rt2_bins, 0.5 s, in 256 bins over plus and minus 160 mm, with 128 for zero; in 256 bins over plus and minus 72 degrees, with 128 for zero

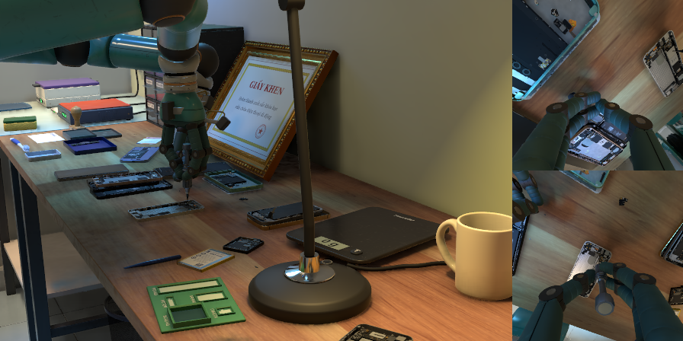R 506 -74 76, 0 0 -100, 51 -86 1, 4, tips 0 -10 145, 12 11 146, -12 12 146. L 548 65 33, -28 -12 -95, -70 -65 29, 0, tips 0 6 145, 12 -4 146, -12 -3 146. Base. Camera 71 -1256 391, 43 87 -25, 89 -45 -2

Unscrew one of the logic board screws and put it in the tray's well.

0 128 127 122 129 128 97 255 128 125 130 128 130 129 128 130 130 128 128 128 128 128 128 255 128 128 128 128 128 128 128 128 128 128 128 128
